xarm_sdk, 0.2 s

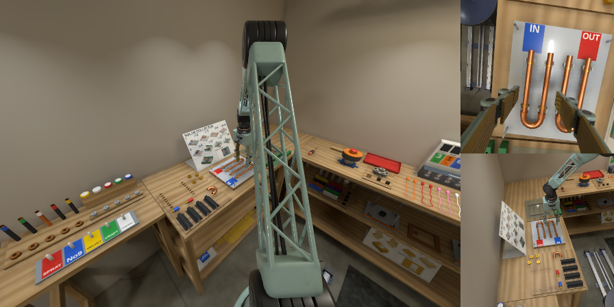R 631 -565 110, 1 -2 -100, 100 -2 1, 80. Base. Camera 44 147 759, 60 -60 -53, -71 -71 0
arm.set_servo_cartesian([631.0, -564.9, 110.3, 179.5, 0.9, 88.7])
arm.set_gripper_position(389)
base.move(0.0, 0.0, 0.0)

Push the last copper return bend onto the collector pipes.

arm.set_servo_cartesian([632.3, -502.2, 111.4, 180.0, 0.3, 88.7])
